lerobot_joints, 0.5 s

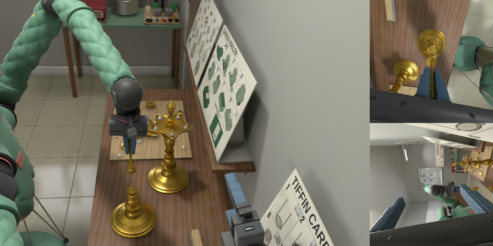R joints 128 79 -98 63 0 97 -160, 625 -751 533, 15 99 7, 17 4 -99, 110. L joints 147 -5 -109 92 149 -74 148, 511 -321 334, 0 1 -100, -94 33 0, 8. Torso joints 465. Camera 337 -1176 1087, 31 74 -59, 94 -34 5
{"right_j1.pos": 127.8, "right_j2.pos": 79.3, "right_j3.pos": -98.1, "right_j4.pos": 62.7, "right_j5.pos": 0.2, "right_j6.pos": 97.5, "right_j7.pos": -159.8, "right_grip.pos": 100, "left_j1.pos": 146.9, "left_j2.pos": -5.0, "left_j3.pos": -109.4, "left_j4.pos": 91.8, "left_j5.pos": 148.6, "left_j6.pos": -73.8, "left_j7.pos": 147.8, "left_grip.pos": 7, "t1.pos": 464.5}

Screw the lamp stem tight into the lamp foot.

{"right_j1.pos": 127.8, "right_j2.pos": 79.3, "right_j3.pos": -98.1, "right_j4.pos": 62.7, "right_j5.pos": 0.2, "right_j6.pos": 97.5, "right_j7.pos": -159.8, "right_grip.pos": 100, "left_j1.pos": 146.1, "left_j2.pos": -5.5, "left_j3.pos": -109.5, "left_j4.pos": 92.4, "left_j5.pos": 148.0, "left_j6.pos": -72.5, "left_j7.pos": 148.4, "left_grip.pos": 0, "t1.pos": 464.6}
